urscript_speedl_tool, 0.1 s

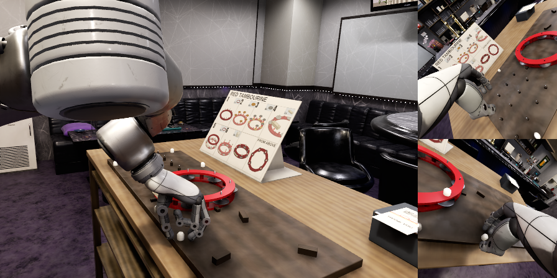R -47 342 579, 0 100 0, 99 0 11, 27, tips 15 29 135, 26 73 136, 7 72 135, -11 43 71. L -229 183 1081, 0 100 0, -99 0 -11, 36, tips 14 -25 134, 26 -77 136, 7 -76 135, -11 -43 71. Camera 376, 1 24 97, 100 -3 0

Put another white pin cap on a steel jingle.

speedl(in_tool([0.004, -0.005, 0.007, 0.00, 0.00, 0.00]), a=5) # right
rq_move(188) # right
set_thumb([0.000, 0.000, 0.000]) # right
set_index([0.000, 0.000, 0.000]) # right
set_middle([0.000, 0.000, 0.000]) # right
set_ring([0.000, 0.000, 0.000]) # right
speedl(in_tool([0.000, 0.000, 0.000, 0.00, 0.00, 0.00]), a=5) # left
rq_move(166) # left
set_thumb([0.000, 0.000, 0.000]) # left
set_index([0.000, 0.000, 0.000]) # left
set_middle([0.000, 0.000, 0.000]) # left
set_ring([0.000, 0.000, 0.000]) # left
